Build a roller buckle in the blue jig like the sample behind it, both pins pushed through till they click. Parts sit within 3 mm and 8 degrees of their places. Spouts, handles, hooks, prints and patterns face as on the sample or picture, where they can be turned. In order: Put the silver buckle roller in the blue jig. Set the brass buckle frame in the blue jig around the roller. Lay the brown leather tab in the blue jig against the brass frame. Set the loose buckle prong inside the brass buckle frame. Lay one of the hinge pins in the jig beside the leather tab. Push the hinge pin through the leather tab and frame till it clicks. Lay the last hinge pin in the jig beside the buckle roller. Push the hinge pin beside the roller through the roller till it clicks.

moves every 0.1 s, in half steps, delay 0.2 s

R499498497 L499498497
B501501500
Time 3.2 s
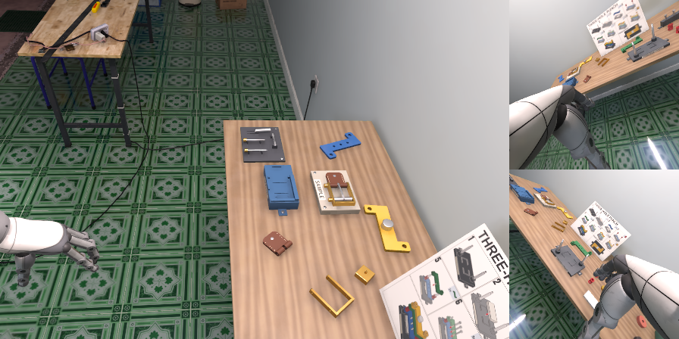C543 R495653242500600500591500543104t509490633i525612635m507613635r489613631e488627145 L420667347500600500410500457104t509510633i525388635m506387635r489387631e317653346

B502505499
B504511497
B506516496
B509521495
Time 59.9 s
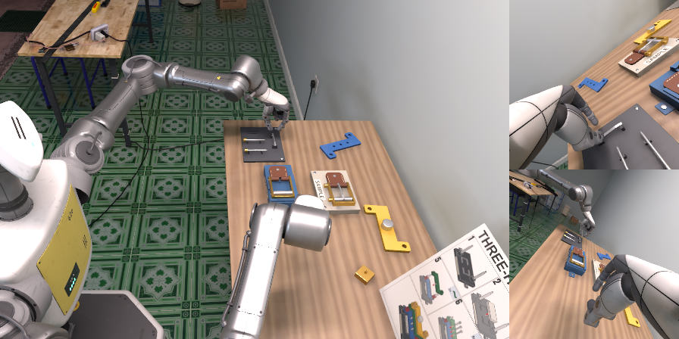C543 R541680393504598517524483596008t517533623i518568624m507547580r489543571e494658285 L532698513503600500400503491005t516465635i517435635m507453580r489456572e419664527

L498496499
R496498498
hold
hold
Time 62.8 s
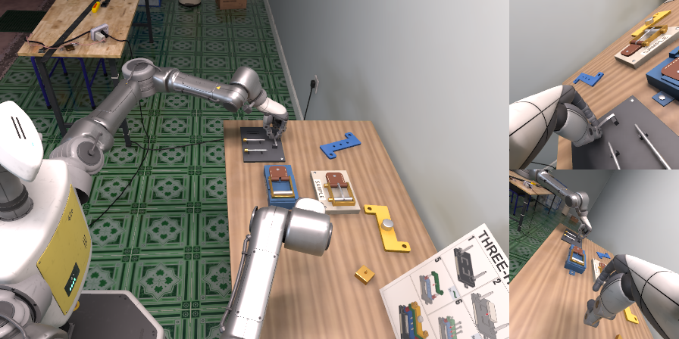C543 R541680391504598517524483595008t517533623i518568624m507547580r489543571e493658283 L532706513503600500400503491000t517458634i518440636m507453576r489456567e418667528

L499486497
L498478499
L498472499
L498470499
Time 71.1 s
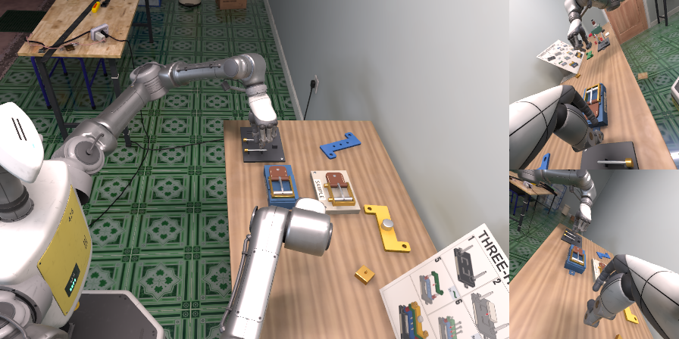C543 R541680391504598517524483595008t517533623i518568624m507547580r489543571e493658284 L518691485503600496452505588005t516465634i517434636m507453580r489457571e426668526

L481534531504532502500
L483538521503514504500e504514502
L491532509e502510501
L497520501e503506499
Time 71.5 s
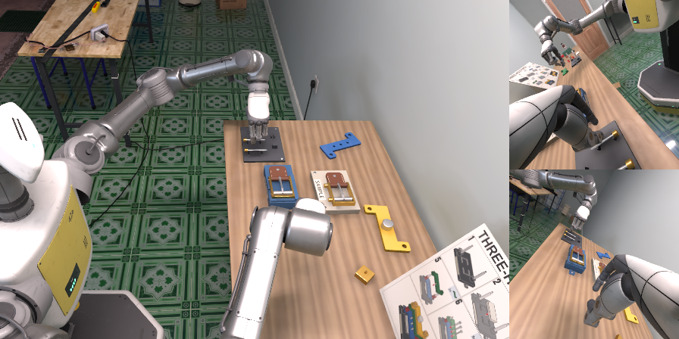C543 R541680391504598517524483595008t517533623i518568624m507547580r489543571e493658284 L512696494501600496490504599005t516465634i517434636m507453580r489457571e431672524

hold
hold
hold
L496498498
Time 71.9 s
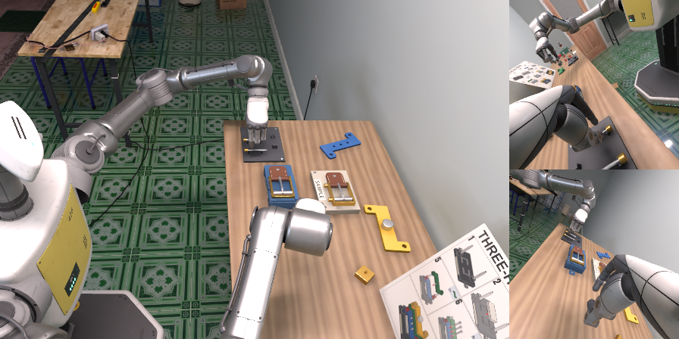C543 R541680391504598517524483595008t517533623i518568624m507547580r489543571e493658283 L512700495500600497491503599005t516465634i517434636m507453580r489457571e430673524

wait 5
L497496496
hold
hold
L499498497
hold
L496500498t500502500i500498500
L490504497t499504500i499496500
L482510496
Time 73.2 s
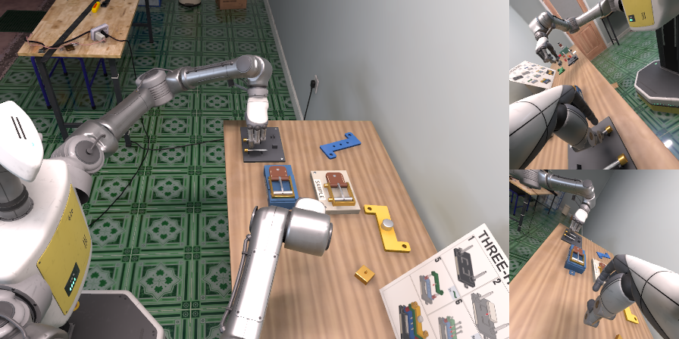C543 R541680391504598517524483595008t517533623i518568624m507547580r489543571e493658283 L512700495500600497490503599005t516465634i517434636m507453580r489457571e430673524

L482520496i500498500
L484524497
L490522497
L496516498
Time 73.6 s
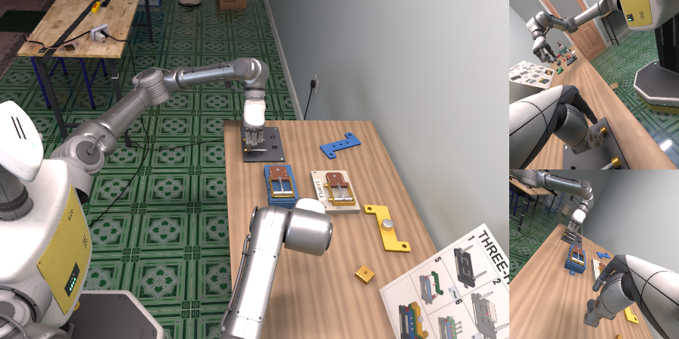C543 R541680391504598517524483595008t517533623i518568624m507547580r489543571e493658283 L509702495500600497490503599010t515468634i516431636m507453580r489457571e426673526

L499510497
hold
hold
hold
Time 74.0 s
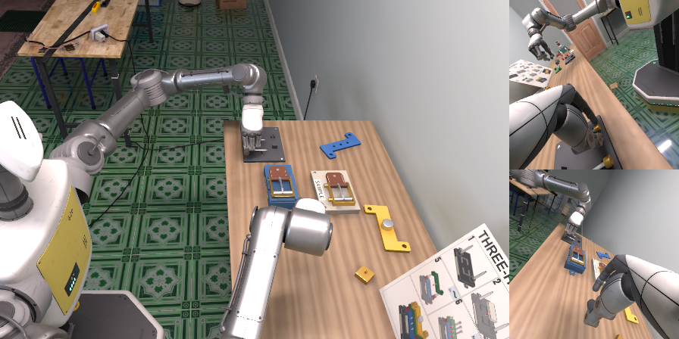C543 R541680391504598517524483595008t517533623i518568624m507547580r489543571e493658283 L508707494500600497490503599010t515468634i517431636m507453580r489457571e425675526

Lt500497500i500504500
Lt500496500i500505500
Lt501496500i501506500
Lt501496500i501506500
Lt501497500i501506500
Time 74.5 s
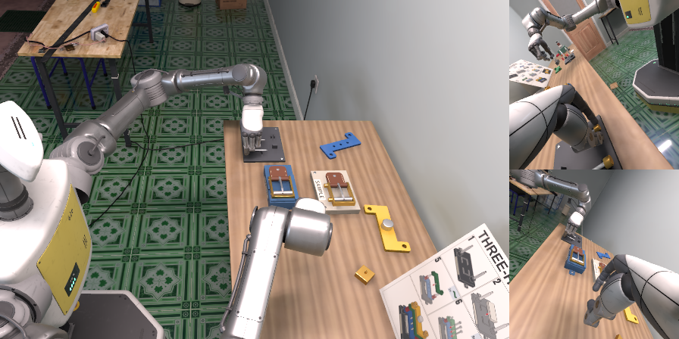C543 R541680391504598517524483595008t517533623i518568624m507547580r489543571e493658283 L508707494500600497490503599005t516465634i517435636m507453580r489457571e425675526

Lt500501500i500503500
Lt500496499i500505498m500500499r500500499
Lt501491497i501508496m500500497r500500497
Lt501489497i502509496m500500496
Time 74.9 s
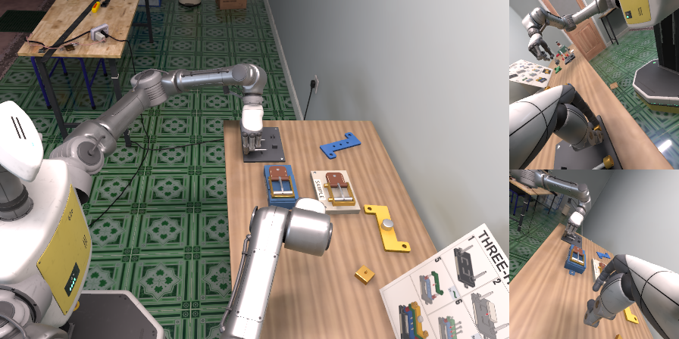C543 R541680391504598517524483595008t517533623i518568624m507547580r489543571e493658283 L508707494500600497490503599003t516465634i517438636m507453580r489457571e425675526

Lt501489497r500500497
L496494498t501490497m500500497r500500497
L496490498t501490497i501509497m500500497r500500497
L499482497t501490497m500500497r500500497
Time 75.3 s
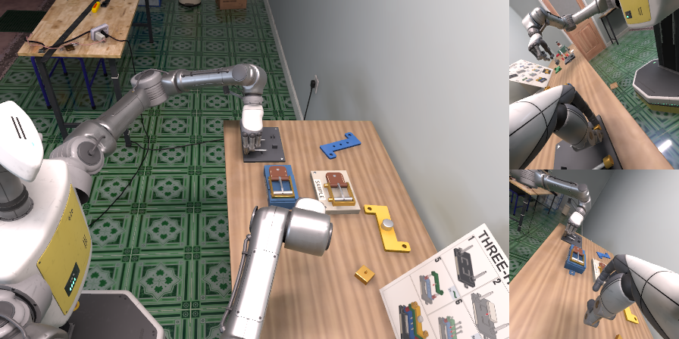C543 R541680391504598517524483595008t517533623i518568624m507547580r489543571e493658283 L508707494500600497490503599001t516463634i518439635m507453576r489457567e425675526

L499474497t501491497m500500497r500499497
L496472498
L496472498t501491497m500500497r500499497
L499478497
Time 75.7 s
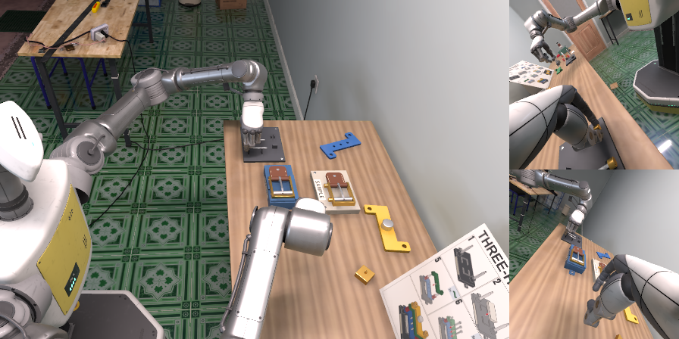C543 R541680391504598517524483595008t517533623i518568624m507547580r489543571e493658283 L508703494500600497491503600001t516463634i517439635m507453573r489456563e425674526

Lt501491498m500500497r500499498
hold
Lt501491497m500499498r500498499
Lt501490497
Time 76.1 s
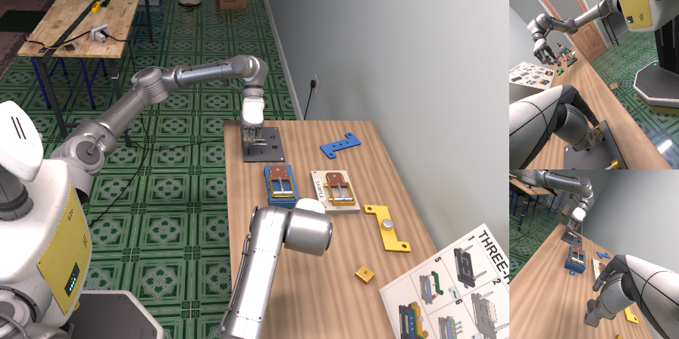C543 R541680391504598517524483595008t517533623i518568624m507547580r489543571e493658283 L508700494500600497490503599001t516463634i517439635m507453570r489455561e426672526

L496492498t501490497
L496482498t500491497
L499468488t500491497
L498454472t500491497
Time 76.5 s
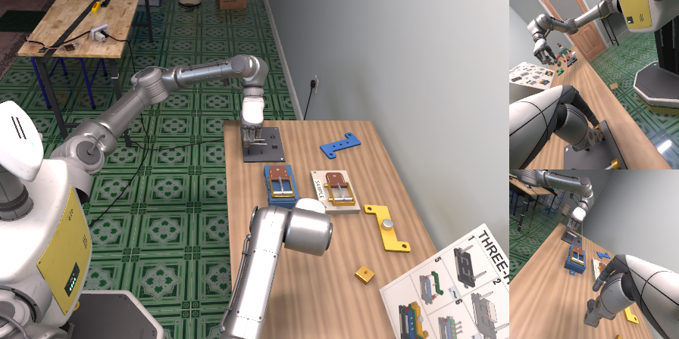C543 R541680391504598517524483595008t517533623i518568624m507547580r489543571e493658283 L508699494500600497491503599001t516463634i517439635m507452568r489453560e426672526

L496458447501500498500t500491497
L494474415t500491497
L495490395501498498500t500491497e519500493
L494496388t500491498
